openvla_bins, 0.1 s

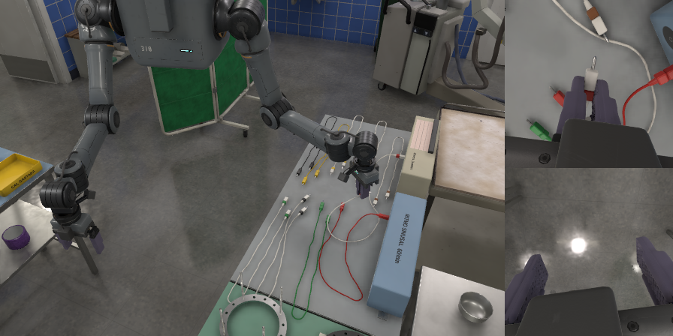R -495 228 1142, 3 76 65, -98 -10 17, 94. L 370 83 1306, 16 72 68, 38 59 -71, 11. Base. Camera 996, -3 -76 -65

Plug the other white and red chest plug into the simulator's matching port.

128 128 128 128 128 128 255 129 131 124 127 139 136 1 128 128 128
